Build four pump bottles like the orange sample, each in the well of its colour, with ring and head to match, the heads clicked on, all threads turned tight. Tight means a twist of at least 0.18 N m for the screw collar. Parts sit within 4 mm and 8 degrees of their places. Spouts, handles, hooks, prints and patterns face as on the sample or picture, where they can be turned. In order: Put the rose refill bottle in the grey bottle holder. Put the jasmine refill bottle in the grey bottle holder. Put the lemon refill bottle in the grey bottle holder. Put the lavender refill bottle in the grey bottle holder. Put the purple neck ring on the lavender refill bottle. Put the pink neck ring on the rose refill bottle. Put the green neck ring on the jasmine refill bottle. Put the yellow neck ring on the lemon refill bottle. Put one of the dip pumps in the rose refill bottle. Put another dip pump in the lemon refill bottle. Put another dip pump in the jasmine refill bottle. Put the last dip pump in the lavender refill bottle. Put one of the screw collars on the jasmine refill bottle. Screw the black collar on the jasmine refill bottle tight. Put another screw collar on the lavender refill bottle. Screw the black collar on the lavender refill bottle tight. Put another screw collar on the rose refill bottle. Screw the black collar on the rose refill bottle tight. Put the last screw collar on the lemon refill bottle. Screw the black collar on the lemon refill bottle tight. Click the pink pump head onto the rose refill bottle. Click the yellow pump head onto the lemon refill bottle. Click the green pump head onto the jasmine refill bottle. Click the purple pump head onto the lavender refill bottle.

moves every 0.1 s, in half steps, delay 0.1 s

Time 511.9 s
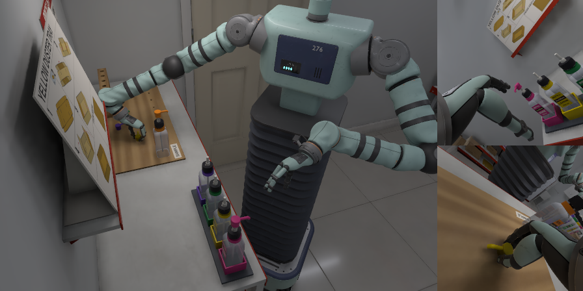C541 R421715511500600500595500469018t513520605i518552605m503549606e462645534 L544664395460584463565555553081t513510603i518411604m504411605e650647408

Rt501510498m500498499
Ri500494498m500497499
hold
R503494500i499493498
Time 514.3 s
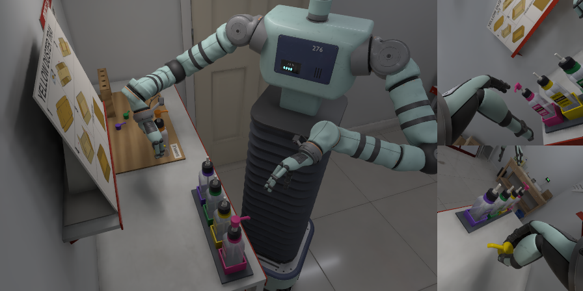C541 R456675441500600500547501412015t513523604i518552606m504549605e462647529 L544664395460584463565555553081t513510603i518411604m504411605e650647408

R567466425497518500500 L505498488500526500500
R569468427499520498500t502511497i499491497e509504434 L505498485500530500500
R570468428499520498500e515504429 L507496483500532500500
R571470430498522501500e516500427 L505496485500534500500
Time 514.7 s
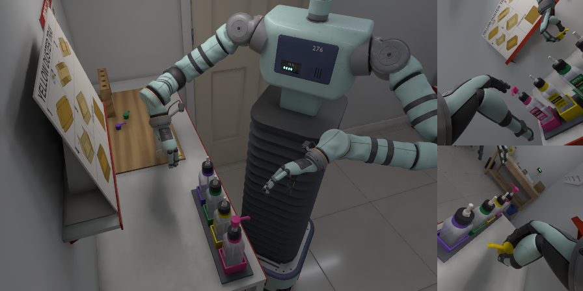C541 R470668423500600500533500406015t513523604i518552606m504549605e463647515 L544664392453584472575555538081t513510603i518411604m504411605e655638405

R573470431498522501500e519498425 L505496485500534500500
R575472434499522498500e525496422 L504498486501534502500
R577474436499524498500e531494423 L502498485501534502500
R576476439498526501500e538492422 L502496485500534500500
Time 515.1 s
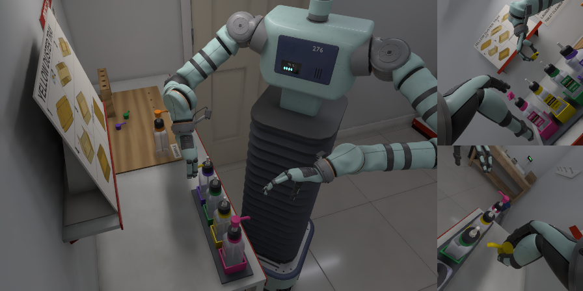C541 R487662407499600501516501401015t514523604i518552606m504548605e467647498 L545664389447583485582555517081t513510603i518411604m504411605e658626401

R578478440498530501500e545492424 L502496485500534500500
R575482445499532498500 L501496486502534499500
R559488459499532498500 L502496485502534499500
R541494474497530500500 L502496487500532500500
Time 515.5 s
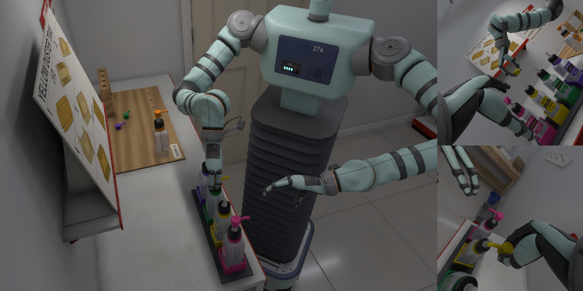C541 R503659394499600501493501400015t514523604i518552606m504548605e476644481 L545664385445584499584555496081t513510603i518411604m504411605e655613396

R524500487498524501500 L501496492500526500500
R510502496500516500500 L500496494502520499500
R501500502499508498500 L500496500502512499500
hold
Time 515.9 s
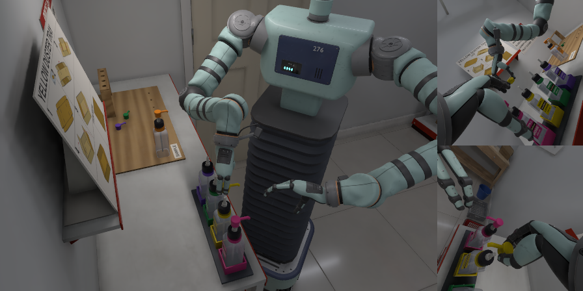C541 R508659390499600500477500403015t514523604i518552606m504548605e482644475 L546664383446584509581555481081t513510603i518411604m504411605e648606393

hold
hold
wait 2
R498498504t500511497m500497499
R498498507
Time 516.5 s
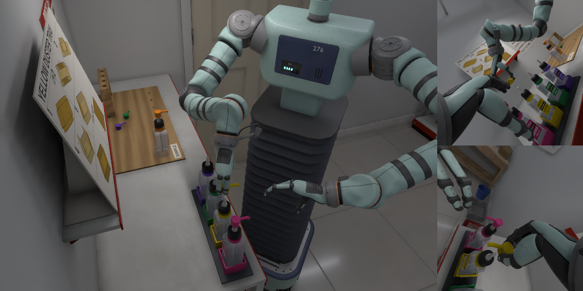C541 R508659390500600500477500403015t514523604i518552606m504548605e482644475 L546664383446584509581555480081t513510603i518411604m504411605e648606393

hold
hold
hold
R500510500501496504500 L477500510500498500500
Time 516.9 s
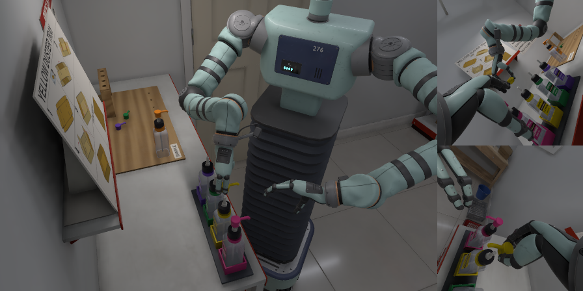C541 R507659391500600500477500403015t513523604i518552606m503549605e482645475 L545664383446584509581555480081t513510603i518411604m504411605e648606393

R500524497502492509500 L451504517500496500500
R499526498501494507500 L432506522497494500500
R498522501 L423506525497494500500
R498516504 L429504522
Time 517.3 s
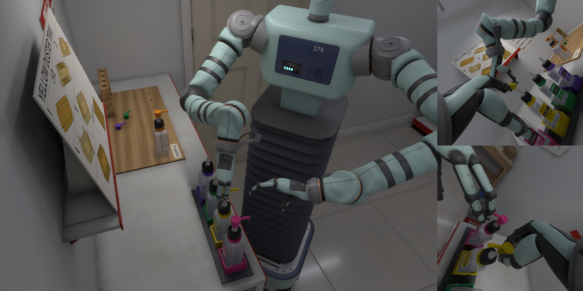C541 R507665390495600501481500402015t513523604i518552606m503549605e483646475 L534666386446584507582555483081t513510603i518411604m504411605e641609392

R501510504 L441502517500498500500
L458500513
R501502502 L471500509
R501502502 L478504506
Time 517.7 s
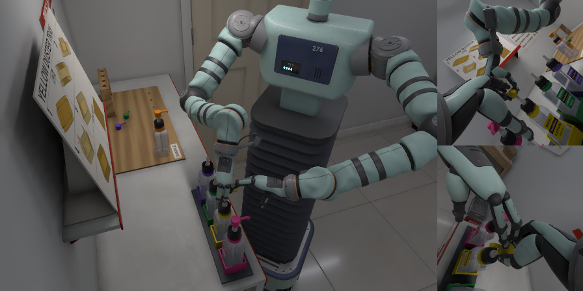C541 R507667390495600501481500402015t513523604i518552606m503549605e483647476 L522667389446584507582554484081t513510603i518411604m504411605e630612391

L483508505
R500504503 L491512502
R500508503 L497514503
R503512503 L503516503
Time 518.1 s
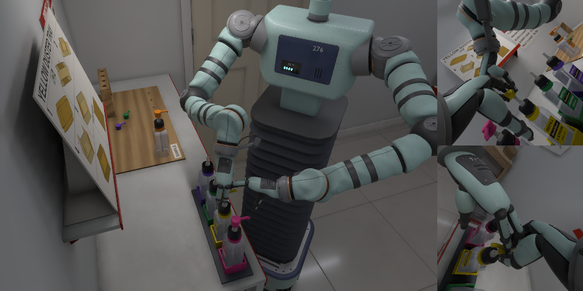C541 R507667390495600501481500402015t512523604i518551605m503549606e483647476 L519669390446584507582555484081t513510603i518410604m504410605e626614392

R503512503 L504520502
R501512502t503511497 L503522500
R500514500 L502524499i500505502m500505502
R500512500 L503526500m500507502
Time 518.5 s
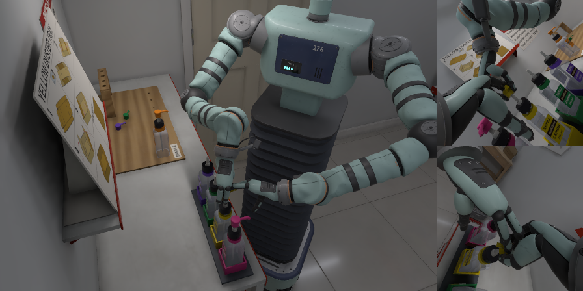C541 R507669390495600501481500402015t512523604i518551605m503549606e483648477 L519672390445583507581556484081t513510603i518405602m503404603e626618392

R500508500 L503526500i499509504m500509503
Li499511504m500512503
Li499514505m500515503
Li499516506m501517504
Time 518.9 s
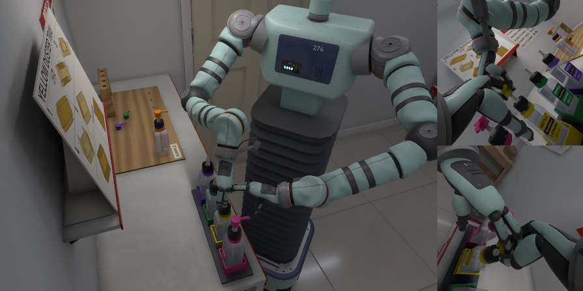C541 R507670390495600500481499402014t512523604i518552606m503549605e483648477 L519674390443582507580557484081t513511603i518403601m503401603e627621393

Li499517506m501519504
Rt504510498 L502518499i499519506m501520504
L502524499i499520506m501521504
L503528497i499520506m501522504
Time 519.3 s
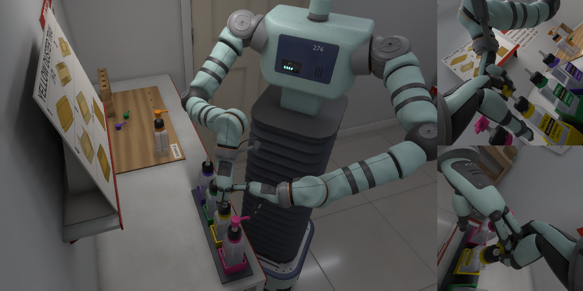C541 R507670390495600500481499402014t513523604i518552606m503549605e483648477 L519674390443582507580558484081t513511603i518405602m503403603e627621393

L503528497i499521506m502524504
Li498522506m502525504
Li498522506m502527504
Li497522506m502528504
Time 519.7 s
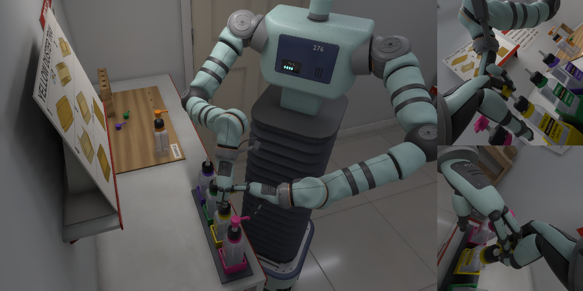C541 R507670390495600500481499402014t513524604i518552606m503549605e483648477 L519674390442581507579559484081t513511603i519407603m502403603e627622393

L502528499i497522505m503529503
L502534499i497521505m503529503
L502538499m503529502
Lm503529502
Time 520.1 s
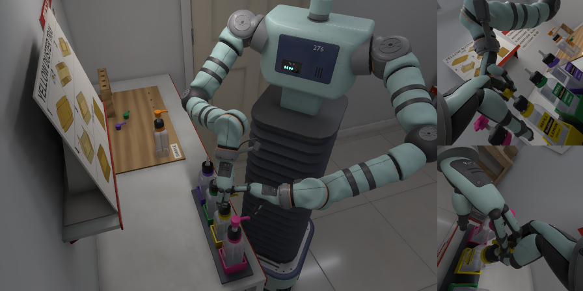C541 R508671390495600500481499402014t514524604i518553606m503548605e484648477 L520675390441581507579559484081t513510603i519411604m502407604e627623393

L500534500
Rt500510498i499489496m500498499 Li496519504m503530502
R499498498 L499534498m503531502
Rt500507498i500491497 L499532498i496518504m503532502
R499494498t500502500i500497500m500499500 L497516500
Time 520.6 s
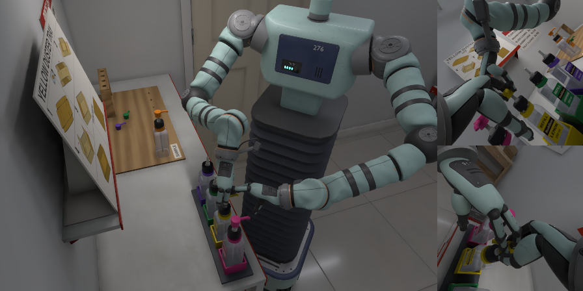C541 R508671391495600500481499402014t514524604i517553606m503548605e484648477 L520675390440580507578560484081t513510603i519412605m502407604e627624394

R497490497t501499500i501500500m500501500 L494500500m503533501
R499486498t501498500i500501500m500501500 L496486498
R498486501t500498500i500501500m500502500 L503478500i496509501m503526499
Rt500498500i500502500m500503500 L514476498i496503500m503520499
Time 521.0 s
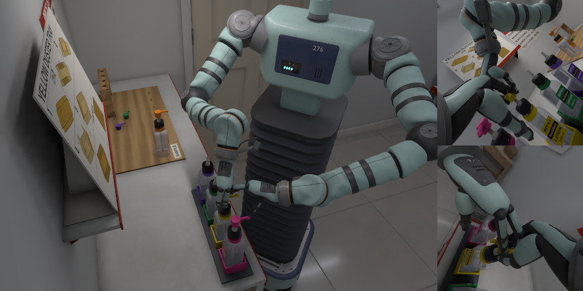C541 R507670390495600501481500402018t515522605i518555606m503549606e483648477 L518672390443582507580558484077t513510603i518423608m503419607e627619392

R503494503t500494500i499505499m500507500 L531478496i497495499m501513499
Rt499495500i500506499m500510500 L554480492i499491498m501503499
R503496503t499497500i500504499 L573482489i501486497m501488500
Rt499500500 L583484486i502484496m499480499
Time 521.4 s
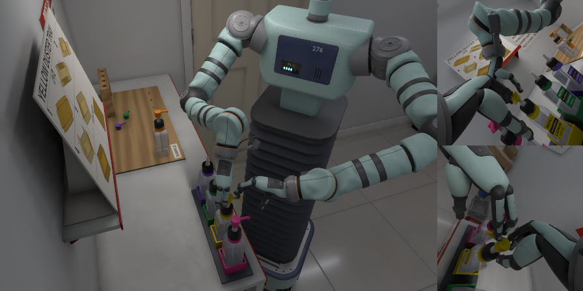C541 R507669390495600501481500402027t514518604i518560606m503555606e483648477 L525667388445583506582555484066t513510603i515428608m506435606e633612391

Rt499501500i500499500 L582486481i502485496m499480499
L568490483i502490497m499486499
L550494491m498492499
L527496495
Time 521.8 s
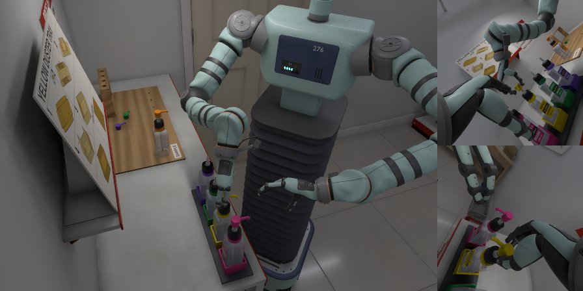C541 R507669390495600501481500402030t513518604i518561605m503560606e483648477 L542664384445584506582555484081t513510603i517415606m505414605e647608393

Lm499498500
hold
hold
hold
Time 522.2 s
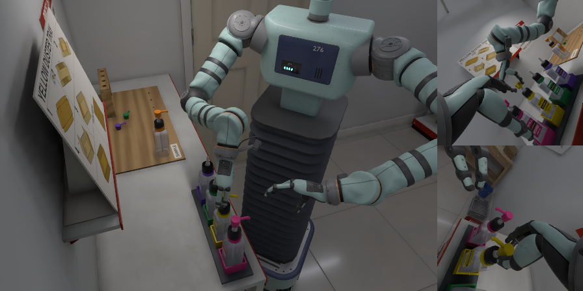C541 R507669390495600501481500402030t513518604i518561606m503560606e483648477 L546664383446584507582555484081t513510603i518415605m504411605e649607394

hold
R501494507
R499492508
R500494506
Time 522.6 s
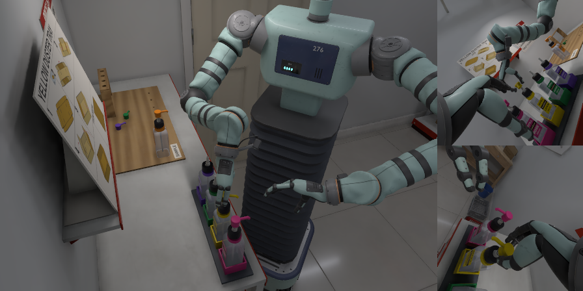C541 R507669391495600501481500402030t513518604i518561606m503560606e483648477 L546664383446584507582555484081t513510603i518415605m504410605e649607393

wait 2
Rt499503500i500496500m500496500
Rt499505500i500494500m500494500
Ri500494500
Rt500504500i500494500m500494500
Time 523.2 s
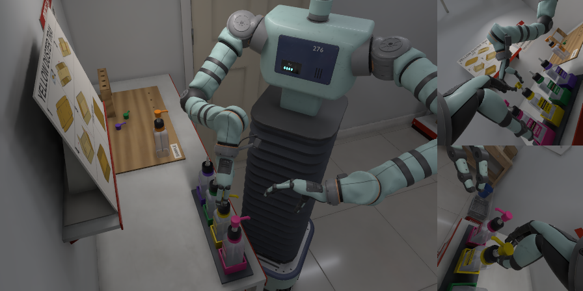C541 R507668391495600501481500402025t513520604i518558606m503558606e483648477 L546664383446584507582555484081t513510603i518415605m504410605e649607393

Rt500504500i500494500m500494500
Rt500499500i500499500m500494500
Rm500493499
Rt501506499i500494499m501498499
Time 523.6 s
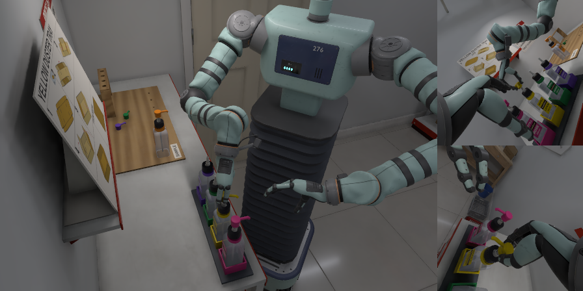C541 R507668391495600501481500402018t512522605i518553606m503551606e483648477 L546664383446584507582555484081t513510603i518415605m504410605e649607393

Rt502517496i499489497m501497498
Rt502518495i499489497
Rt501518495i499489496m500495498
Rt501518494i499487495m500494497
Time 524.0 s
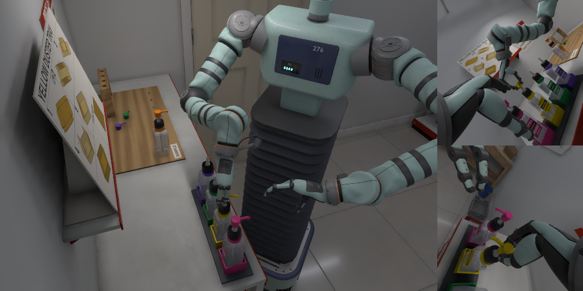C541 R507668391495600501481500402015t513523605i518552606m504550606e483648477 L546664383446584507582555484081t513510603i518415605m504410605e649607393

hold
Rt502519494
R500496503500498500500i500487495
R500496503500488500500i500486495
R498496504500478500500t502520493
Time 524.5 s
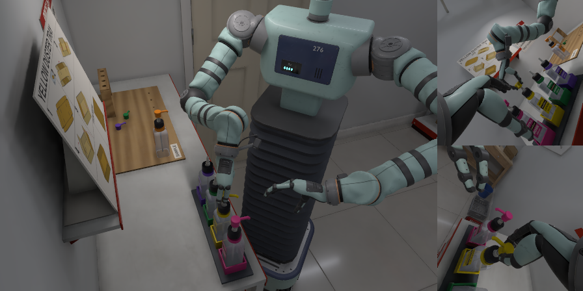C541 R507668391495600501481500402014t512524604i517551606m503550605e483648477 L546664383446584507582555484081t513510603i518415605m504410605e649607393

R498496504500476500500t502521493
R500496503500476500500t501522492i498485494m500494497
R500496503500474500500t501524491i498483493m501493497
R500496503500474500500
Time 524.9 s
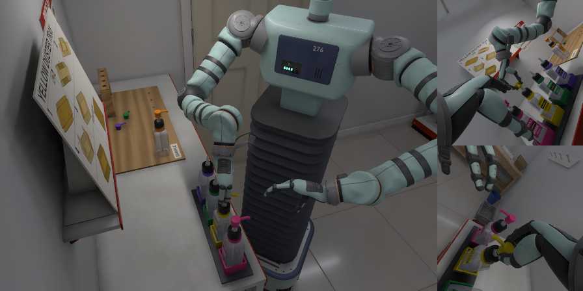C541 R507668391495600500499500400014t514524604i518552606m503550605e480646478 L546664383446584507582555484081t513510603i518415605m504411605e649607393

R501496504500474500500m501493497
R501496504500474500500
R500498503500474500500
R500498503502476499500
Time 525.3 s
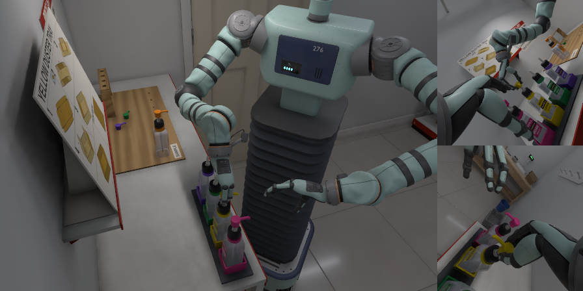C541 R508668391495600499519500402014t514525604i517552606m503550605e478645479 L546664383446584507582555484081t513510603i518415605m504410605e649607393

R498496504502486499500
hold
R500496503
L501496504
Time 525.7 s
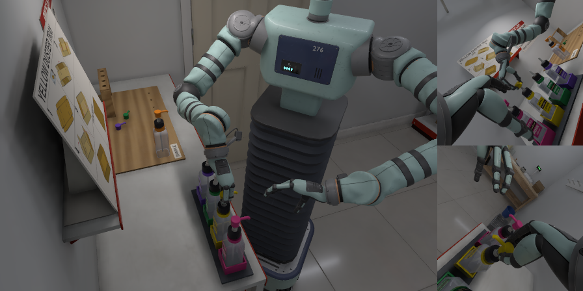C541 R507668391495600499530501405014t514525604i517552606m503550605e477644479 L546664383446584507582555484081t513510603i518415605m504410605e649607393

hold
Rt500523491
Rt499512497i500491497m500496499
Rt501500500i500499500m500499500
Rt500499500i500501500m500501500
Rt500499500i500501500m500502500
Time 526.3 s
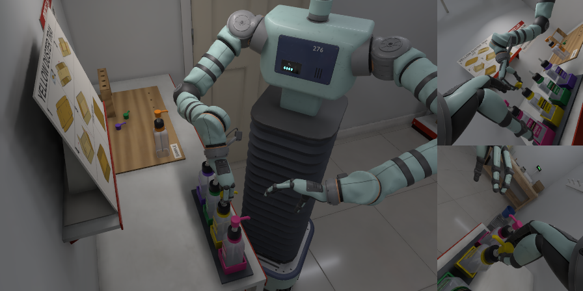C541 R508668391495600499530501404016t514523605i517553606m503550606e477644479 L546664383446584507582555484081t513510603i518415605m504410605e649607394

Rt499499500i500502500m500503500
Rt500498500i500502500m500503500
Rt499493499i500508499m500510499
Rt499494500
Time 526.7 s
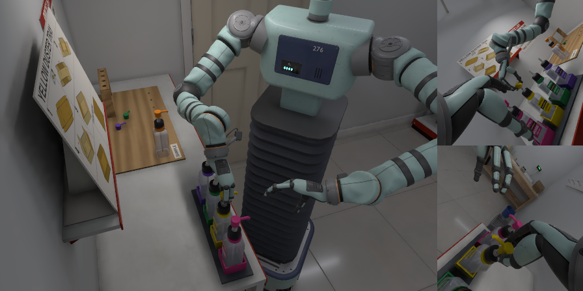C541 R507668391495600499530501405021t514521605i517556606m503554606e477644479 L546664383446584507582555484081t513510603i518415605m504410605e649607394

Rt499497500i501505500m500506500
Ri501501500
Rt500501500
Rt500501500
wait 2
R498480504500502500500
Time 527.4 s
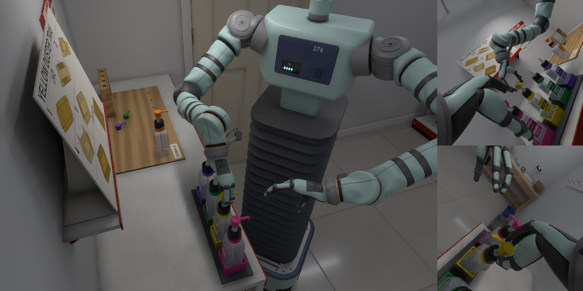C541 R507668391495600499530501405031t513517605i518561606m503561606e477644479 L546664383446584507582555484081t513510603i518415605m504410605e649607394

R497462505500508500500
R489460512499516498500
R479466521499520498500
R459470538500526500500
